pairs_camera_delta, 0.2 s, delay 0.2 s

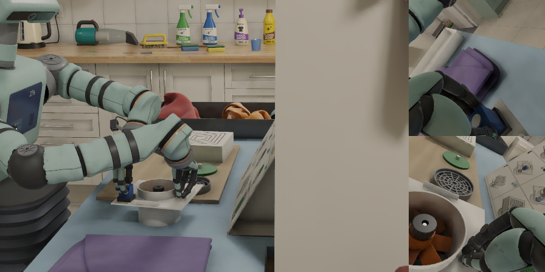R -55 131 1567, -19 90 39, 59 -22 78, 0, tips 12 37 104, 19 44 105, 4 41 104. L -182 119 1562, 3 97 23, 30 -23 92, 20, tips 13 -23 104, 16 -55 105, 3 -56 104. Base. Camera 1400, -2 -97 -25

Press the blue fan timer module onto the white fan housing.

R: position x=+1 y=+4 z=+0 rotation rx=-0.1 ry=-0.1 rz=+0.3 grip=+1 thumb thumb_x=+0 thumb_y=+3 thumb_z=-1 index index_x=-1 index_y=-3 index_z=-1 middle middle_x=+0 middle_y=+1 middle_z=+1 | L: position x=+2 y=+5 z=+1 rotation rx=+0.2 ry=+0.0 rz=+0.0 grip=-15 thumb thumb_x=+2 thumb_y=-24 thumb_z=-9 index index_x=+1 index_y=+17 index_z=-6 middle middle_x=+0 middle_y=+8 middle_z=-3 | base forward=+0 left=+0 turn_left=+0.0
